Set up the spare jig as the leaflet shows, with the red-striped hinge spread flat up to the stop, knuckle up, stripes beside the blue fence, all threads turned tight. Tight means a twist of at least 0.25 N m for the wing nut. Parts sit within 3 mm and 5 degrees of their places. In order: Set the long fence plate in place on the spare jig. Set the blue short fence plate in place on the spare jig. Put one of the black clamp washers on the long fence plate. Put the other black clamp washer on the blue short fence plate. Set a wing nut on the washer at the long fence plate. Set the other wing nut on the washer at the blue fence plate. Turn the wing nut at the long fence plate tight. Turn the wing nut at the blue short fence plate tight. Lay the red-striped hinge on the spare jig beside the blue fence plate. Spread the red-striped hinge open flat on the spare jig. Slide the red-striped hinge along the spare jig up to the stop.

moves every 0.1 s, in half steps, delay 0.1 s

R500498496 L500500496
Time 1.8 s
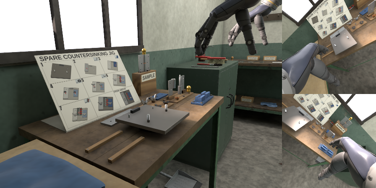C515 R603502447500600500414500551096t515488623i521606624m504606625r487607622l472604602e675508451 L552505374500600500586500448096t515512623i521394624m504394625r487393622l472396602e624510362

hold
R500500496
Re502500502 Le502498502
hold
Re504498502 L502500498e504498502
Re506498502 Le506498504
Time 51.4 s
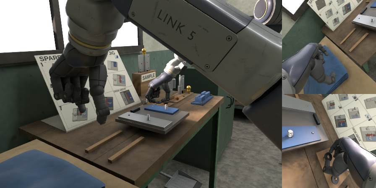C515 R517563458500600500400500493013t517526607i518565608m506544569r490540561l479540555e616538468 L476530335500600500564500423041t515491617i515415618m506456574r490460566l479461559e544523282

R481444414500508500500e439488513
R478454406500508500500m500500497r500501497l500501498
R478470400500508500500
R479486396500508500500
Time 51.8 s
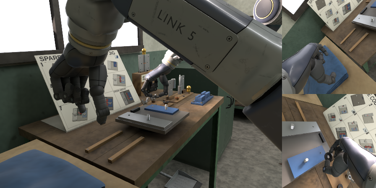C515 R512552439501600500400501499013t517526607i517565608m506544565r490540558l479540553e603536470 L476530335500600500564500423041t515491617i515415618m506456574r490460566l479461559e544523282

R479498392500510502500m500501498r499501499l500501499
R477506394500510502500e426490470
R477514396500508500500e427486466
R481516410500508500500r500502499l500501499e439490463
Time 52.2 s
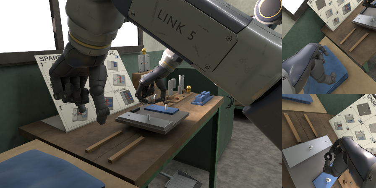C515 R506552416500600500400500506014t517526607i517565608m506545563r490541557l478541552e587534464 L476530335500600500564500423041t515491617i515415618m506456574r490460566l479461559e544523282

R488514433
R493508461500504502500
R499502486
hold
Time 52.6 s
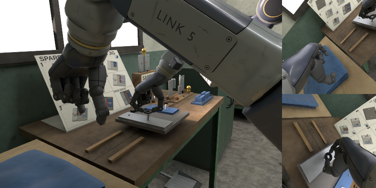C515 R503555403500600501401500510014t517526607i517565608m506545563r490543556l478542551e577533458 L475530335500600500564500423041t515491617i515415618m506456574r490460566l479461559e544523282

hold
hold
R502502500
R502506500
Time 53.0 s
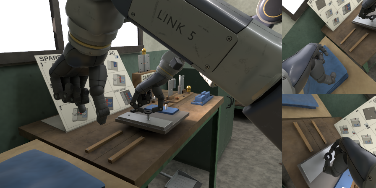C515 R503555403500600500401500510014t517526607i517565608m506545563r490543556l478542551e577533457 L476530335500600500564500423041t515491617i515415618m506456574r490460566l479461559e544523282

R502510502
R504510504
R504510504
R502510502
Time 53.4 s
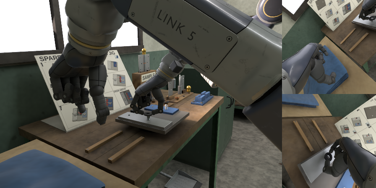C515 R504557403500600500401500510014t517526607i517565608m506545563r490543556l478542551e578534457 L476530335500600500564500423041t515491617i515415618m506456574r490460566l479461559e544523282

R502512502
R502512502
R502510502
R502510502
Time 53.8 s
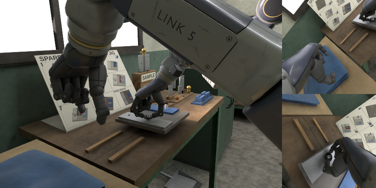C515 R504560404500600500400500510014t517526607i517565608m506545563r490543556l478542551e580535457 L476530335500600500564500423041t515491617i515415618m506456574r490460566l479461559e544523282

R502508500
hold
hold
hold
R502494502t500504498i501495498
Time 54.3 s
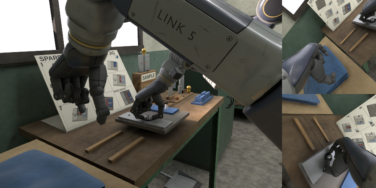C515 R503561404500600500401500510014t517526607i517565608m506545563r490543556l478542551e580535457 L476530335500600500564500423041t515491617i515415618m506456574r490460566l479461559e544523282

R502486502t500499500i500499500
R505470510t500498500i500502500
R510460525t499497500i499503500
R521468560500504500500t499493500i499509500m500499503r500499502l500499501e526498530
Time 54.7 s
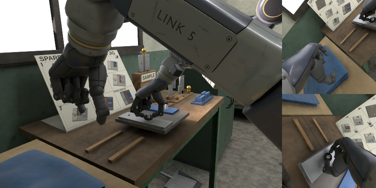C515 R504558404500600500400500510015t518525607i517565608m506545563r490543556l478542551e580534457 L475530335500600500564500423041t515491617i515415618m506456574r490460566l479461559e544523282

R534484595500508500500i499509500m500500506r500497504l501497503e559510537
R543494614500508500500t499496499m500499507r500499505l501498506e584518533
R542496618500508498500m500500506r500499503l500500504
R542496618500508498500m500500505r500501504l500500503
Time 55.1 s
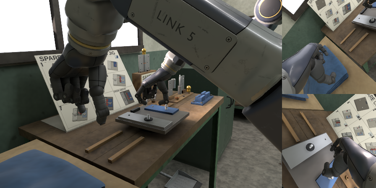C515 R510554422499600500401499514026t516518607i516575608m506544569r490541560l478540554e592537464 L476530335500600500564500423041t515491617i515415618m506456574r490460566l479461559e544524282

R541500616500508500500r500501503e582512509
R541506616500508500500m500500502r500500503l500500502e578508504
R542514618500508498500l500500502e573506496
R541524616500508498500e567506488
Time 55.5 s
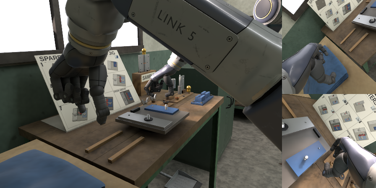C515 R518554448500600500402500520026t516518606i516576608m506544574r490542564l478540557e610540465 L476530335500600500564500423041t515491617i515415618m506456574r490460566l479461559e544524282

R539534610500508500500r500499501l501500501e558506483
R533542589502508500500e546508480
R523548564502506500500r500499501l501499501
R511546533r500500501
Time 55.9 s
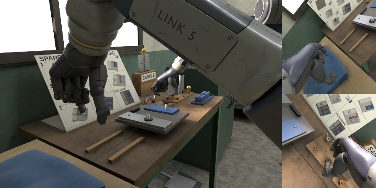C515 R526561471500600500403500526026t516518606i516576608m506544574r490540565l479540559e623541462 L476530335500600500564500423041t515491617i515415618m506456574r490460566l479461559e544523282

R505538508
R502520500
hold
hold
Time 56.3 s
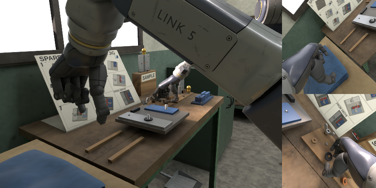C515 R528569475500600500404500527026t516518606i516576608m506544574r490540566l479539560e626543457 L476530335500600500564500423041t515491617i515415618m506456574r490460566l479461559e544523282

Rt501504500i501495500
Rt501505500
Ri501495500
Ri500495500
Ri500495500
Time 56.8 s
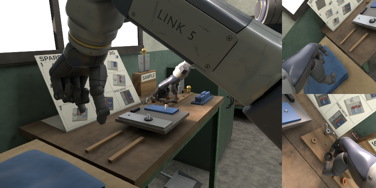C515 R528569475500600500404500527020t517522606i517571608m506544574r490540566l479539560e626543457 L476530335500600500564500423041t515491617i515415618m506456574r490460566l479461559e544523282

Rt500502500i500495500
Rt501503500i501495500
Rt501504500i501495500
Rt500500499i500499499
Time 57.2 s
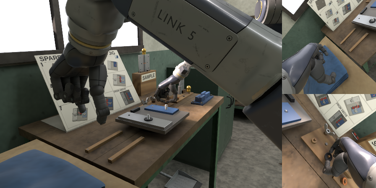C515 R528569475500600500404500527015t517525606i517565608m506544574r490540566l479539560e626543457 L476530335500600500564500423041t515491617i515415618m506456574r490460566l479461559e544523282

Rt500503499i501497498m500500499r500500499l500500499
Rt500506498i501494497m500500497r500500497l500500497
Rt500508497i501492496l501500497
R502498498t500507497m500500497r500500497
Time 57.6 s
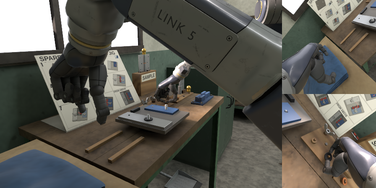C515 R528569475500600500404500527014t517526607i518565608m506544573r490540565l479539559e626543457 L476530335500600500564500423041t515491617i515415618m506456574r490460566l479461559e544523282

R502486500m500500497r500500497l501501497
R500470496m500500497
R498456472500504500500m500500497r500500497l500500498
R496450446500506500500m500500497r500500497l500500498
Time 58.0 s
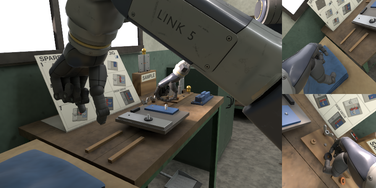C515 R527566474500600500404500527013t517526607i517565608m506544569r490540561l479540555e625542459 L476530335500600500564500423041t515491617i515415618m506456574r490460566l479461559e544523282

R493454419500508500500e469500505
R490464405500510500500m500500497r500501498l500501498e460502503
R488478399500510500500e454506494
R489490397500512500500e451506490
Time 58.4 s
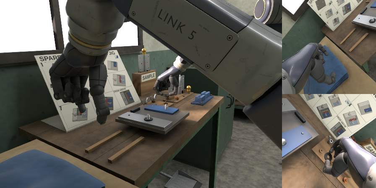C515 R526556458500600500406500533013t517526607i517565608m506544565r491540558l479540553e619543459 L476530335500600500564500423041t515491617i515415618m506456574r490460566l479461559e544523282

R489496395500512500500m500501498r499501499l500501499e445502489
R488498399500510500500e441500491
R493498419498508500500e446496494
R495498443498506500500r500501499e458496497
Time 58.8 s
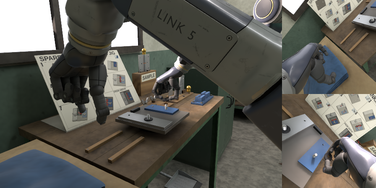C515 R523555436500600500409500541014t517526607i517565608m506545563r490541557l478541551e607543457 L476530335500600500564500423041t515491617i515415618m506456574r490460566l479461559e544523282

R498498472
R501500492
hold
hold
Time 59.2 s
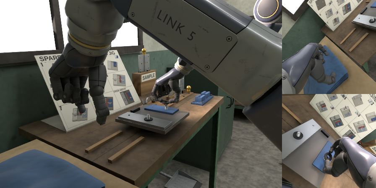C515 R521555428500600500410500543014t518526607i517565608m506545562r490542556l478541551e601543456 L475530335500600500564500423041t515491617i515415618m506456574r490460566l479461559e544523282

hold
R502504500
R504508502
R504510502
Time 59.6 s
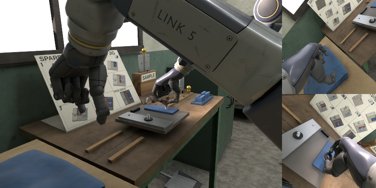C515 R521555428500600500410500543014t518526607i517565608m506545562r490542556l478541551e602543456 L476530335500600500564500423041t515491617i515415618m506456574r490460566l479461559e544523282

R504510502
R502512502
R502512502
R502510502
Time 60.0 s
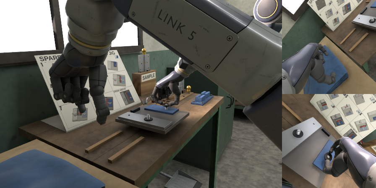C515 R522558429500600500410500543014t517526607i517565608m506545562r490542556l478541551e604544455 L476530335500600500564500423041t515491617i515415618m506456574r490460566l479461559e544523282

R502512502
R502512502
R502510502
hold
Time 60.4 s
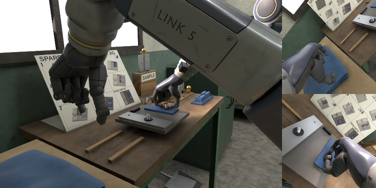C515 R522561429500600500410500543014t518526607i517565608m506545562r490542556l478541551e606545454 L476530335500600500564500423041t515491617i515415618m506456574r490460566l479461559e544523282

hold
hold
Rt500504498i501496499
R502494500t499500500i500499500
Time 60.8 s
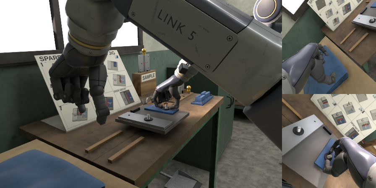C515 R522561429500600500410500543014t518526607i517565608m506545562r490542556l478541551e607545453 L476530335500600500564500423041t515491617i515415618m506456574r490460566l479461559e544523282

R502482500t500498500i500502500
R500472506t500497500i500503499
R487474535500504500500t500494500i499507500m500500502r500499501l500499501
R472486570500508500500t499497500i499506500m500499506r500497503l501498503e483484535
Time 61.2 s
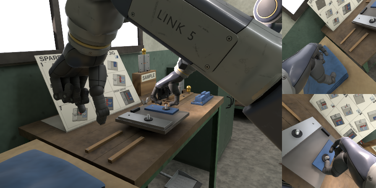C515 R521557430500600500410500543018t517523607i517567608m506545562r490542556l478541551e604544455 L475530335500600500564500423041t515491617i515415618m506456574r490460566l479461559e544523282

R460500597500512500500t499499499m500498507r500499506l500498505e489482537
R453508612500514500500m500499507r500499505e491480535
R452512616500514502500m500500506l500500502e491478535
R453516612500514502500r500500502l501500502
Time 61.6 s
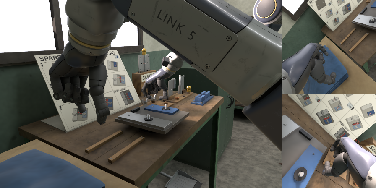C515 R511558451501600500414501551021t516521607i517572608m506543571r490540562l478539556e601540462 L475530335500600500564500423041t515491617i515415618m506456574r490460566l479461559e544523282

R460524597502512502500r500500502l501499502
R470532572502510502500m500500501r500500502l500500502
R487536539r500500502l500500502
R497536512r500500502
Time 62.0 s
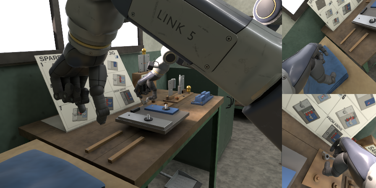C515 R503564470500600500419500558022t516521606i517573608m506543574r490540564l478539558e599537467 L476530335500600500564500423041t515491617i515415618m506456574r490460566l479461559e544524282

R502524500
R502508498500500500500
hold
hold
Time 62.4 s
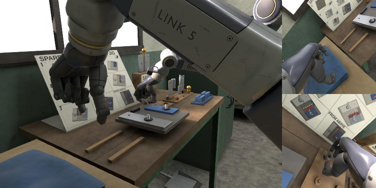C515 R503568471500600500419500558021t516521606i517573608m506543574r490540566l478539559e600538466 L476530335500600500564500423041t515491617i515415618m506456574r490460566l479461559e544523282

Rt501504500i501496500
Rt501505500i501495500
Ri501495500
Ri500495500
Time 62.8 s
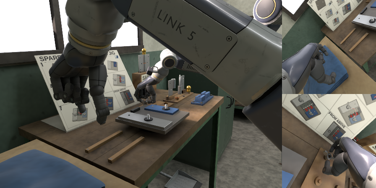C515 R503568471500600500419500558016t517525606i517568608m506543574r490540566l478539559e600538466 L476530335500600500564500423041t515491617i515415618m506456574r490460566l479461559e544523282

Rt500501500i500495500
Rt500502500i500495500
Rt500503500i501495500
Rt500504500i501495500
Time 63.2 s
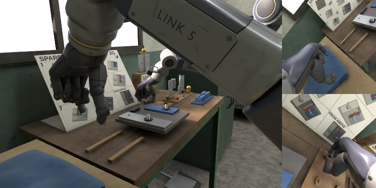C515 R503568471500600500419500558010t517528607i518563608m506543574r490540566l478539559e600538466 L476530335500600500564500423041t515491617i515415618m506456574r490460566l479461559e544523282

Rt500504500i500499500
Rt500501499i500498498
Rt501503498i501495497m500500498r500501498l500501498
Rt501505497i502492496m500500497r500500497l501500497
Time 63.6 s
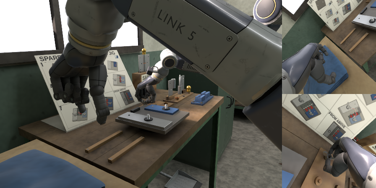C515 R503568470500600500419500558008t517529607i518562608m506543574r490540566l478539559e600538466 L476530335500600500564500423041t515491617i515415618m506456574r490460566l479461559e544523282

R502496500i501493497m500500497r500500497l501501497
R502484500t500507497i501491496m500500497r500500497l501501497
R502470498500498500500t500504498i501493497m500500497r500500497
R503464484500488500500t500502498i501495498m500500497r500500497l500500498
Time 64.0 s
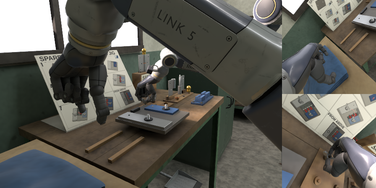C515 R503566471500600500419500558007t518530607i518561608m506543570r490540562l479540555e600538466 L476530335500600500564500423041t515491617i515415618m506456574r490460566l479461559e544523282

R503466466500476500500m500500497r500500497l500500498e497490514
R504472456500470500500t499502498m500500497r500501498e499490514
R502476452500466500500m500501498l500501499e499492510
R502480448500464500500e497494508
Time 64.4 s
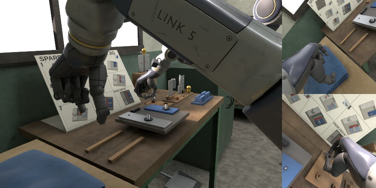C515 R503559463500600500410500543007t518530607i518562608m506543566r490541559l479540553e599536469 L476530335500600500564500423041t515491617i515415618m506456574r490460566l479461559e544523282

R502482448500462500500r499501499e495494510
R502484448498462500500e495492510
R502486448498464502500e493492509
R502488448500464502500
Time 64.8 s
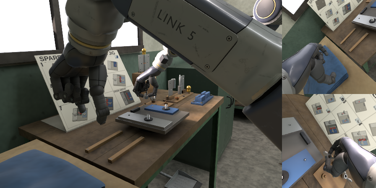C515 R503555452500600500401500516007t518530606i518562608m506544565r490542558l478541553e598534470 L476530335500600500564500423041t515491617i515415618m506456574r490460566l479461559e544523282

R502492448500464500500
R502494448498464500500
R502496450498464500500
R502496450500464500500
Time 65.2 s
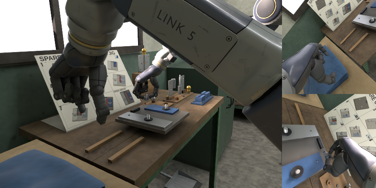C515 R503554440500600500401500488007t518530606i518562608m506544565r490542558l478541553e596533472 L476530335500600500564500423041t515491617i515415618m506456574r490460566l479461559e544524282

R502498450500464500500
R504498450500464500500
R504498448498464500500
R502498448498464500500e475484506
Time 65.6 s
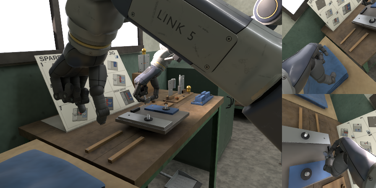C515 R503554429500600501408501462007t518530606i518562608m506544565r490542558l478541553e592531473 L476530335500600500564500423041t515491617i515415618m506456574r490460566l479461559e544524282

R502498450500464502500e473482506
R502498450500464502500i501494498
R502498450498464500500
R502498448498464500500
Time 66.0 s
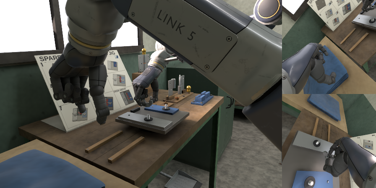C515 R503554418500600500422500438007t518530606i518561609m506544565r490542558l478541553e586527473 L476530335500600500564500423041t515491617i515415618m506456574r490460566l479461559e544524282

R504498448500464500500
R504498452500464500500
R501496458500468500500
R503496468498478500500
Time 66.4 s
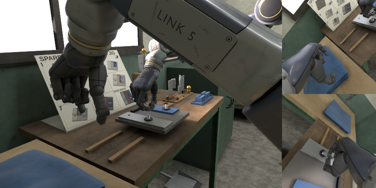C515 R503554407500600501442501419007t518530607i518561609m506544565r490542558l478541553e579524471 L476530335500600500564500423041t515491617i515415618m506456574r490460566l479461559e544524282

R504498480498486502500
hold
R502498498500498500500
hold
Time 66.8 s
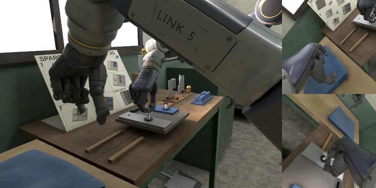C515 R503553403500600500449500414007t518530607i518561609m506544565r490542558l478541553e575523470 L476530335500600500564500423041t515491617i515415618m506456574r490460566l479461559e544524282

hold
R504500502
R504504502
R504508500
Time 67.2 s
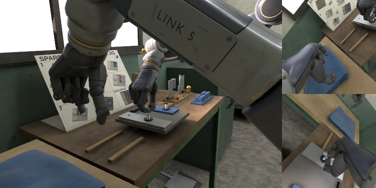C515 R503554403500600500449500414007t518530607i518561609m506544565r490542558l478541553e575523470 L475530335500600500564500423041t515491617i515415618m506456574r490460566l479461559e544524282

R504510500
R504510502
R502510502
R502512502
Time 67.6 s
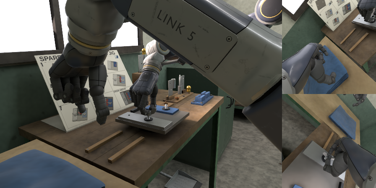C515 R504556403500600500449500414007t518530607i518561609m506544565r490542558l478541553e576524469 L476530335500600500564500423041t515491617i515415618m506456574r490460566l479461559e544524282

R504510500
R504504500
R504502500t500502499i501494496
Ri501493496m500500499r500501499l500500499
Rt500503499i501492496m500501498
R502498500t501504498i502491495r500501498
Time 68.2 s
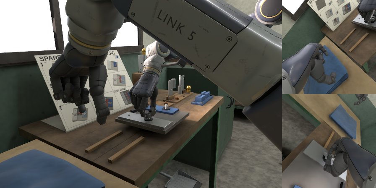C515 R504558403500600500449500414007t517531606i518562609m506544565r490542557l478541552e576525469 L476530335500600500564500423041t515491617i515415618m506456574r490460566l479461559e544524282

Rl500501499
Rt501504498m500500499
hold
Ri501492496
R504500500t500501499i500497498
Rt500499500i500501500m500500501
Rt500498500i500502500
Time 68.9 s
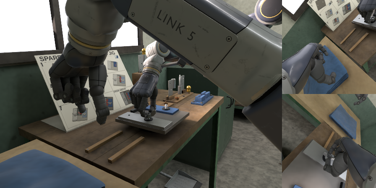C515 R504557403500600500449500414008t517531606i518562609m506545563r490543556l478542551e576525469 L476530335500600500564500423041t515491617i515415618m506456574r490460566l479461559e544524282

Rt500496501i500503500
Rt500495502i500504500
Rt499491501i499509499m500499504r500499504l500499501
Rt499494500m500500506l501497503
Rt500497499i499505499m500500506r500497504l501498506
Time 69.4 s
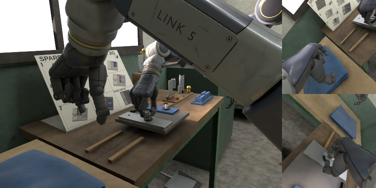C515 R504558403500600500449500414017t517524608i518568609m506545565r490542557l478542551e576525469 L476530335500600500564500423041t515491617i515415618m506456574r490460566l479461559e544524282

Rt500500499m500500505r500499505l500500504
Ri499500500m500499504r500499505l500500503
Rm500499503r500501503
R502494500r500500502l501500502
